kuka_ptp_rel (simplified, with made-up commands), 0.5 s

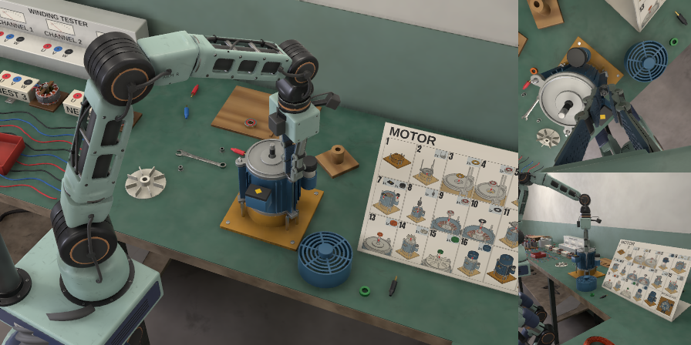R joints 38 15 8 102 -2 64 -2, 417 -234 206, 0 0 -100, -46 -89 0, 16. Torso joints 295. Camera -557 -752 1358, 58 36 -73, 51 -86 -2

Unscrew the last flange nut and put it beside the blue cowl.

PTP_REL {A1 -8.01, A2 -0.12, A3 -9.50, A4 0.08, A5 2.81, A6 -0.17, A7 61.36}
